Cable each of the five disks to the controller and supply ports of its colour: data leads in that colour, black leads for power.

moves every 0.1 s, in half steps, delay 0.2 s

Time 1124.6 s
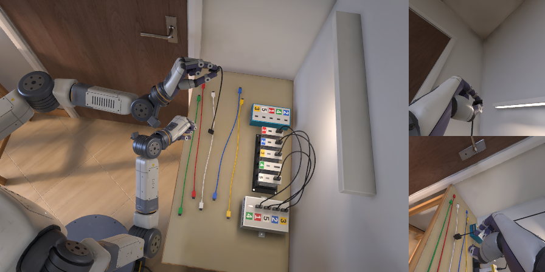C566 R496767372557582509532468589014t515526625i515567625m507544574r490540566l478539559e460775274 L511674375599499514507590456000t516460624i516440625m507455563r490457556l478458551e385704372

hold
hold
hold
hold
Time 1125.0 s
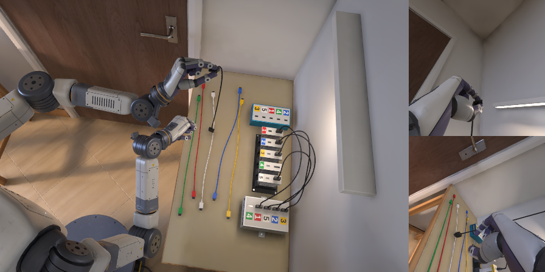C566 R496767372557582509532468589014t515526625i515567625m507544574r490540566l478539559e460775274 L511674375599499514507590456000t516460624i516440625m507455563r490457556l478458551e385704372

hold
Lt501493498i501509497
hold
hold
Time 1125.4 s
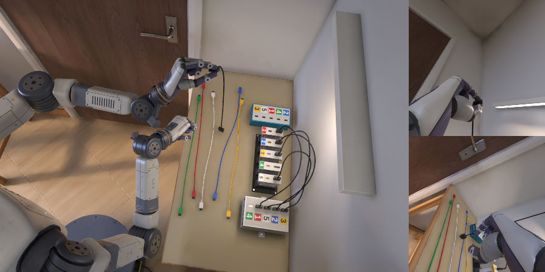C566 R496767372557582509532468589014t515526625i515567625m507544574r490540566l478539559e460775274 L511674375599499514507590456000t516460624i516440625m507455563r490457556l478458551e385704372

hold
hold
hold
hold
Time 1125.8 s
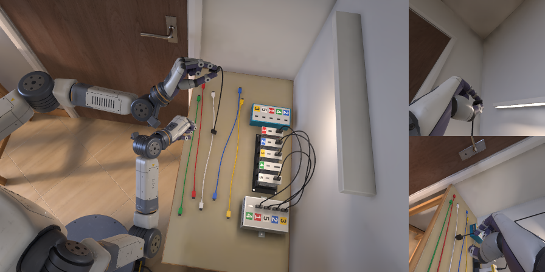C566 R496767372557582509532468589014t515526625i515567625m507544574r490540566l478539559e460775274 L511674375599499514507590456000t516460624i516440625m507455563r490457556l478458551e385704372

hold
hold
hold
hold
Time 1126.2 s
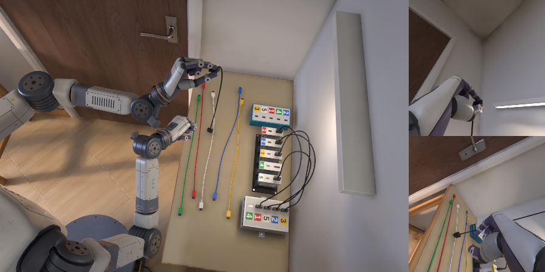C566 R496767372557582509532468589014t515526625i515567625m507544574r490540566l478539559e460775274 L511674375599499514507590456000t516460624i516440625m507455563r490457556l478458551e385704372

hold
hold
hold
hold
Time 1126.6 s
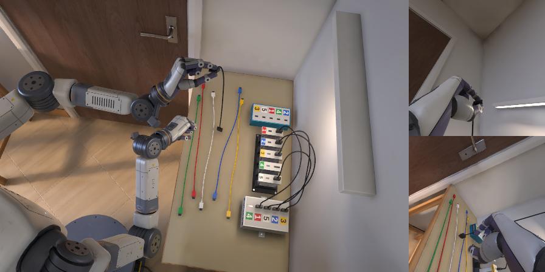C566 R496767372557582509532468589014t515526625i515567625m507544574r490540566l478539559e460775274 L511674375599499514507590456000t516460624i516440625m507455563r490457556l478458551e385704372

hold
hold
hold
hold
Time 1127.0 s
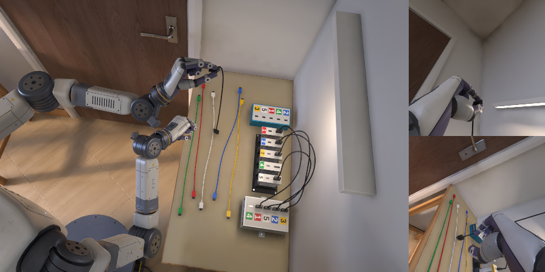C566 R496767372557582509532468589014t515526625i515567625m507544574r490540566l478539559e460775274 L511674375599499514507590456000t516460624i516440625m507455563r490457556l478458551e385704372

hold
hold
Lt499493498
hold
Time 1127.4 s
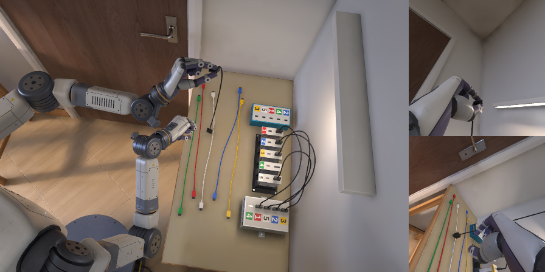C566 R496767372557582509532468589014t515526625i515567625m507544574r490540566l478539559e460775274 L511674375599499514507590456000t516460624i516440625m507455563r490457556l478458551e385704372

hold
hold
hold
Lt501492497
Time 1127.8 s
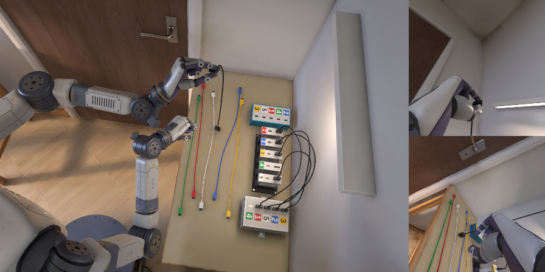C566 R496767372557582509532468589014t515526625i515567625m507544574r490540566l478539559e460775274 L511674375599499514507590456000t515460624i516440625m507455563r490457556l478458551e385704372

hold
hold
hold
hold
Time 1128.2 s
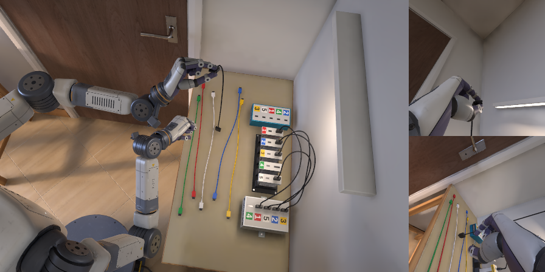C566 R496767372557582509532468589014t515526625i515567625m507544574r490540566l478539559e460775274 L511674375599499514507590456000t515460624i516440625m507455563r490457556l478458551e385704372

hold
hold
hold
hold
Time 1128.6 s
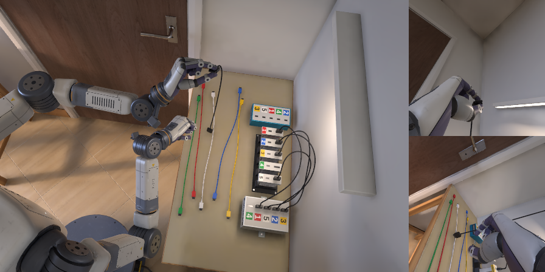C566 R496767372557582509532468589014t515526625i515567625m507544574r490540566l478539559e460775274 L511674375599499514507590456000t515460624i516440625m507455563r490457556l478458551e385704372

hold
hold
hold
hold
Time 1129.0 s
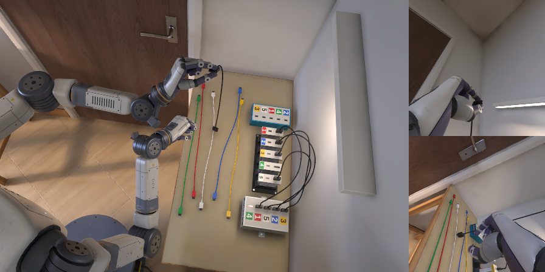C566 R496767372557582509532468589014t515526625i515567625m507544574r490540566l478539559e460775274 L511674375599499514507590456000t515460624i516440625m507455563r490457556l478458551e385704372

hold
hold
hold
hold
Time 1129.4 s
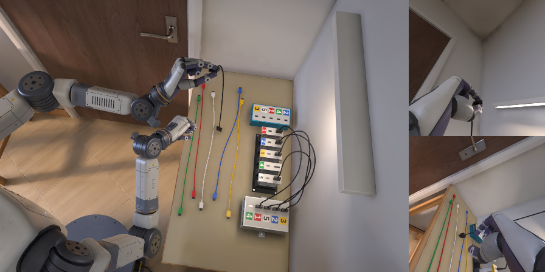C566 R496767372557582509532468589014t515526625i515567625m507544574r490540566l478539559e460775274 L511674375599499514507590456000t515460624i516440625m507455563r490457556l478458551e385704372

hold
hold
hold
hold
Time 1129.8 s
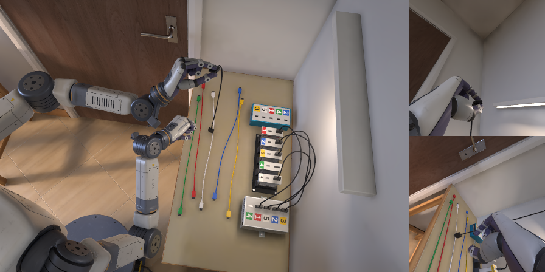C566 R496767372557582509532468589014t515526625i515567625m507544574r490540566l478539559e460775274 L511674375599499514507590456000t515460624i516440625m507455563r490457556l478458551e385704372

hold
hold
hold
hold
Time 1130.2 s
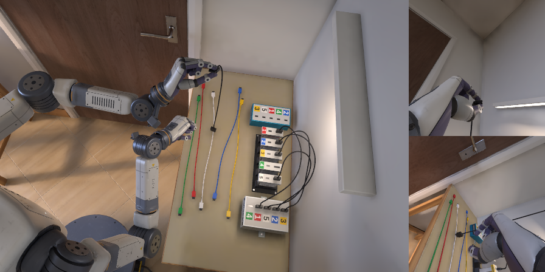C566 R496767372557582509532468589014t515526625i515567625m507544574r490540566l478539559e460775274 L511674375599499514507590456000t515460624i516440625m507455563r490457556l478458551e385704372

hold
hold
hold
hold
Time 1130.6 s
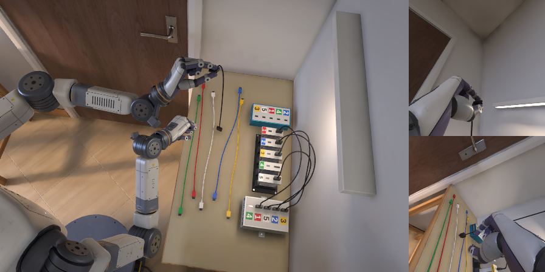C566 R496767372557582509532468589014t515526625i515567625m507544574r490540566l478539559e460775274 L511674375599499514507590456000t515460624i516440625m507455563r490457556l478458551e385704372

hold
hold
hold
hold
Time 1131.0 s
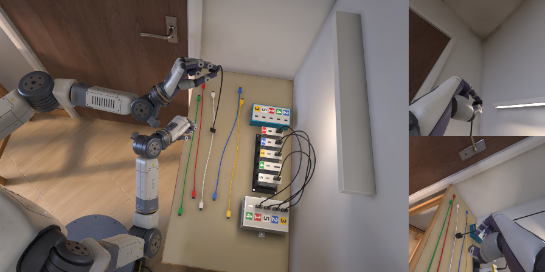C566 R496767372557582509532468589014t515526625i515567625m507544574r490540566l478539559e460775274 L511674375599499514507590456000t515460624i516440625m507455563r490457556l478458551e385704372

hold
hold
hold
hold
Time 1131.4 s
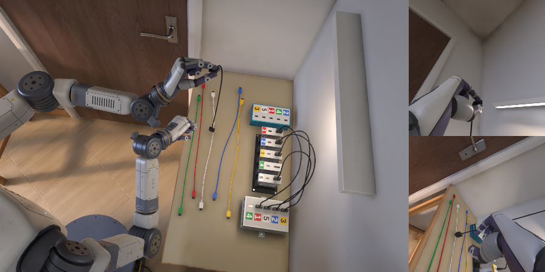C566 R496767372557582509532468589014t515526625i515567625m507544574r490540566l478539559e460775274 L511674375599499514507590456000t515460624i516440625m507455563r490457556l478458551e385704372

hold
hold
hold
hold
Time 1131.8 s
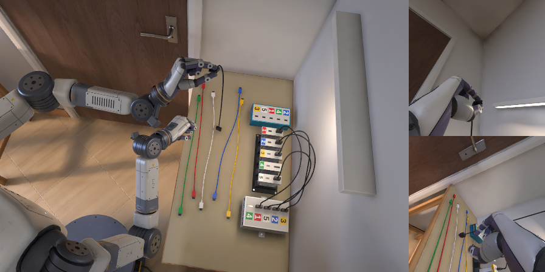C566 R496767372557582509532468589014t515526625i515567625m507544574r490540566l478539559e460775274 L511674375599499514507590456000t515460624i516440625m507455563r490457556l478458551e385704372

Lt502492497
hold
hold
hold
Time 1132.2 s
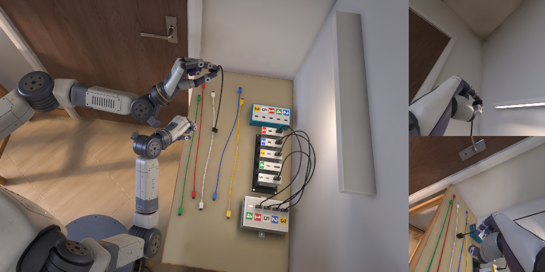C566 R496767372557582509532468589014t515526625i515567625m507544574r490540566l478539559e460775274 L511674375599499514507590456000t516460624i516440625m507455563r490457556l478458551e385704372

hold
hold
hold
hold
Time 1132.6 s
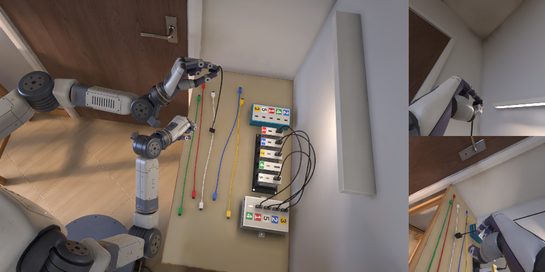C566 R496767372557582509532468589014t515526625i515567625m507544574r490540566l478539559e460775274 L511674375599499514507590456000t516460624i516440625m507455563r490457556l478458551e385704372

hold
hold
L506500498
L510500498
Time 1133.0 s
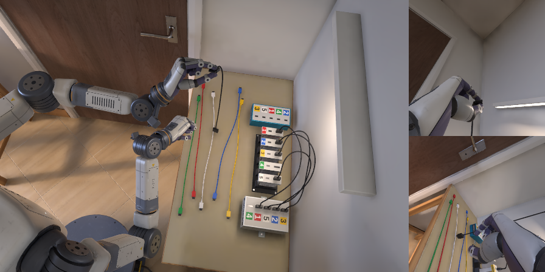C566 R496767372557582509532468589014t515526625i515567625m507544574r490540566l478539559e460775274 L511674375599499514507590456000t516460624i516440625m507455563r490457556l478458551e385704372

L514500497
L514500499
L516502498
L517504500
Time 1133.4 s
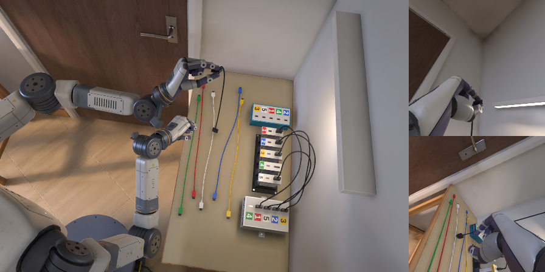C566 R496767372557582509532468589014t515526625i515567625m507544574r490540566l478539559e460775274 L514674374599499514507590456000t516460624i516440625m507455563r490457556l478458551e387704370

L514506499
L512508498
L506510500
L504510499t500493498
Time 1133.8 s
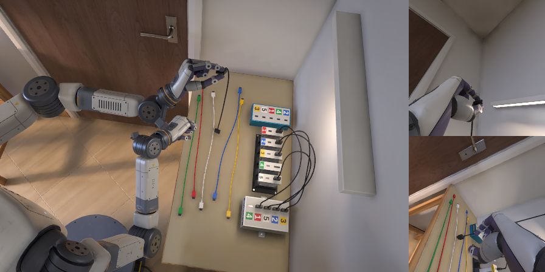C566 R496767372557582509532468589014t515526625i515567625m507544574r490540566l478539559e460775274 L516675374599499514507590456000t516460624i516440625m507455563r490457556l478458551e390704368

hold
hold
hold
hold
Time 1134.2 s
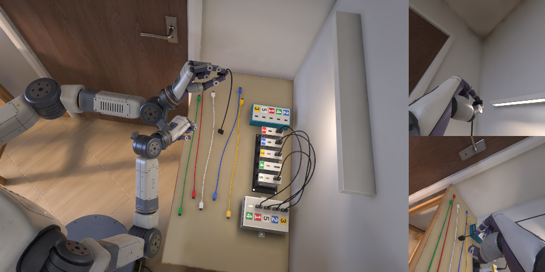C566 R496767372557582509532468589014t515526625i515567625m507544574r490540566l478539559e460775274 L517677374599499514507590456000t515460624i516441625m507455563r490457556l478458551e390705367

hold
hold
hold
hold
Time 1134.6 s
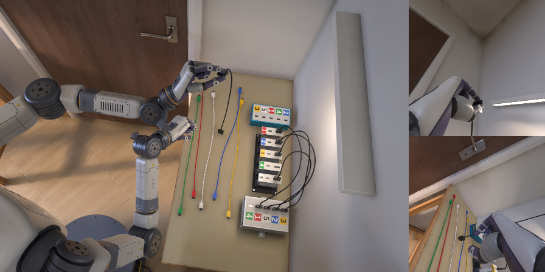C566 R496767372557582509532468589014t515526625i515567625m507544574r490540566l478539559e460775274 L517677374599499514507590456000t515460624i516441625m507455563r490457556l478458551e390705367

hold
hold
hold
hold
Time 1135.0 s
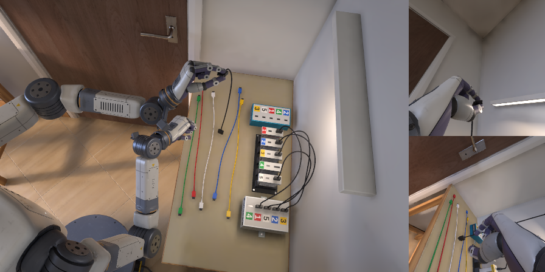C566 R496767372557582509532468589014t515526625i515567625m507544574r490540566l478539559e460775274 L517677374599499514507590456000t515460624i516441625m507455563r490457556l478458551e390705367

hold
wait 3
Rt500498500i500503501m499500502
Rt500489502i500514502m499501516
Rt500475501i503525501m498519539
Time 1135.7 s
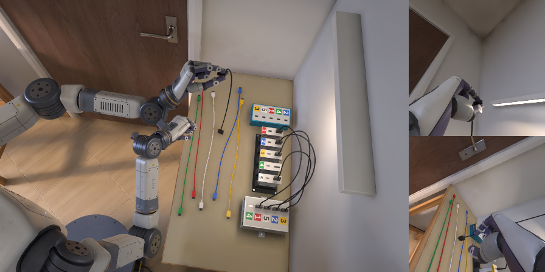C566 R496767372557582509532468589015t515526625i515568626m506544574r490540566l478539559e460775274 L517677374599499514507590456000t515460624i516441625m507455563r490457556l478458551e390705367

Rt500467499i506530499m499548547
Rt500473497i506523497m500558533
Ri506514497m502541511
Rm502521500
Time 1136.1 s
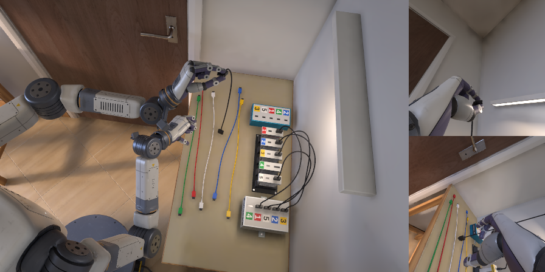C566 R496767372557582509532468589084t515494625i520601626m505585625r490540566l478539559e460775274 L517677374599499514507590456000t515460624i516441625m507455563r490457556l478458551e390705367

hold
Rm500504500
R505502502499500498500t500512501i500491501m500490500
R516512509497500493500t500516501i500488501m500487500
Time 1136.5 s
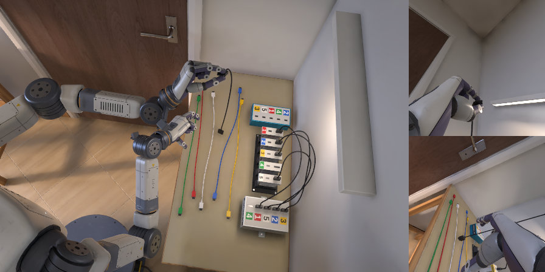C566 R496767372557582509532468589096t515489623i524606624m507606625r490540566l478539559e460775274 L517677374599499514507590456000t515460624i516441625m507455563r490457556l478458551e390705367

R533522517493500488500i500487500m500487500
R549534528489500483500t500511500i500489500m500487500
R561540541484500481500t500513500i500488500m500488500
R565544552474502482500t500514500i500487500m500488500
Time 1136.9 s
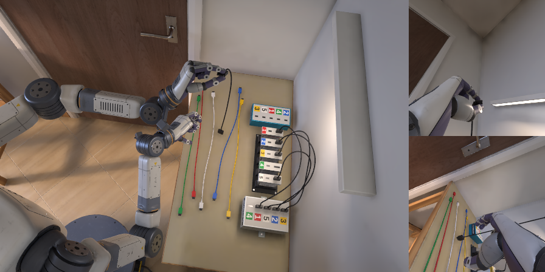C566 R502770375563578505530470590070t515505624i523590625m506590625r490540566l478539559e462774275 L517677374599499514507590456000t515460624i516441625m507455563r490457556l478458551e390705367

R560542560468506489500t500512500i500488500m500488500e523456577
R547534565462510502500t500510500i500488500m500488500e529436596
R540530558463512510500t501502500i500498500m500499500e522428601
R540536538470512512500t500498500i500499500m500499500
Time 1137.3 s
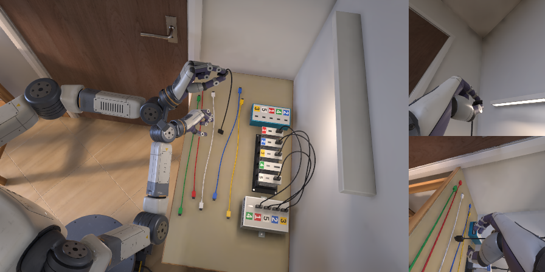C566 R514779385568572486532488594039t515520625i523575625m506574625r490540566l478539559e467765289 L517677374599499514507590456000t515460624i516441625m507455563r490457556l478458551e390705367

R542546514480508510500t500502500i500498500m500498500
R536542499490504506500t501514497i500491499m500491498r500500498l501500498
R528530494t500504500i500496500m500496500r499500500l501500500
R513514495t501509498i500495499m500496499r500500499l500500499
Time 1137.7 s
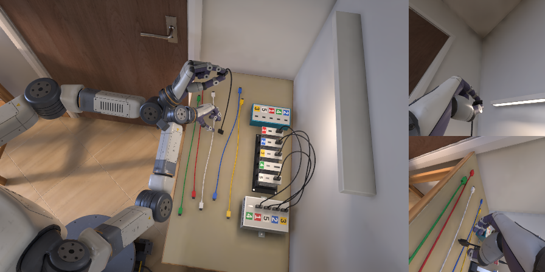C566 R522787389561573470538505592031t515524624i524571625m506571625r490540566l479539559e469756300 L517677374599499514507590456000t515460624i516441625m507455563r490457556l478458551e390705367

Rt499495501i500501500m500501501r500500501l500500501
Rm500501501
Ri500502501
hold
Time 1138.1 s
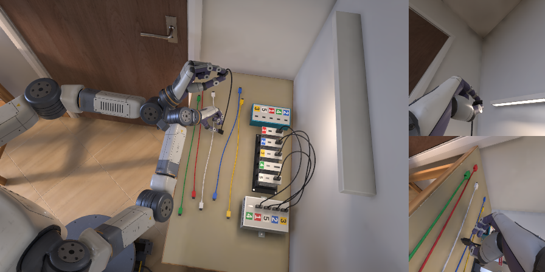C566 R524789388561573470538505592027t515526624i524568625m506569625r490540566l479539559e469756300 L517677374599499514507590456000t515460624i516441625m507455563r490457556l478458551e390705367

hold
hold
hold
hold
hold
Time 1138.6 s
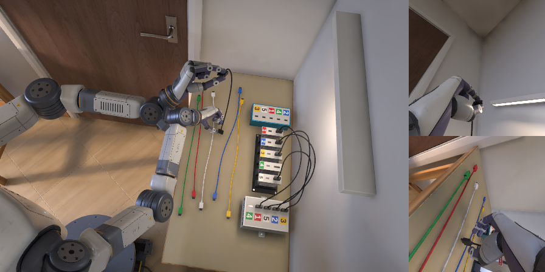C566 R524789388561573471538505592030t515524624i524569626m506569625r490540566l479539559e469757300 L517677374599499514507590456000t515460624i516441625m507455563r490457556l478458551e390705367

R509510496499504498500t500505500i500494500m500495500
R519520493499508498500
R521524492500508500500t500505500
R517520493t501506499i500497499m500497499
R509512495t500503500i500494500m500495500
